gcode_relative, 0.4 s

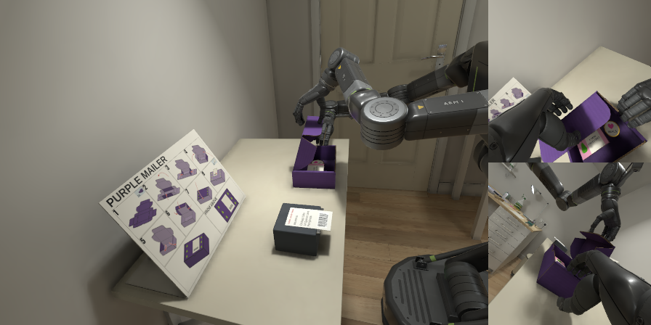R 524 -144 877, 10 64 -76, -2 77 64, 56, tips 14 11 125, 21 82 125, 4 82 125, -12 82 121, -27 84 109. L 556 -19 1030, 0 0 -100, -100 3 0, 46, tips 15 -19 124, 21 -79 125, 4 -80 125, -12 -80 122, -27 -82 110. Base. Camera 409 942 1382, 37 -81 -45, -93 -34 -14

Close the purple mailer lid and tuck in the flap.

T1 G91 G1 X-0.3 Y0.2 Z0.2 A0.0 B0.0 C0.0 S40.9
T1 M100 (middle) -0.9 -1.2 0.8
T2 G91 G1 X-26.0 Y-0.7 Z-34.4 A0.0 B-6.7 C0.0 S43.1
T2 M100 (thumb) 0.2 4.7 1.1
T2 M100 (index) 0.0 -0.6 -0.1
T2 M100 (middle) 0.0 3.8 0.3
T2 M100 (ring) 0.1 4.0 0.1
T2 M100 (little) 0.1 1.2 -1.0
